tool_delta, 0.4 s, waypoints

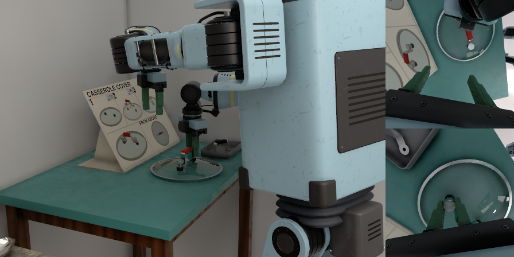R -2 477 1576, 1 100 1, 55 0 -83, 23. L -130 311 1511, 1 100 1, 54 1 -84, 80. Base. Camera 528, 0 24 97, 100 0 0

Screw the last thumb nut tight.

R500501500500500440515 L500500500500500500500 B500500500
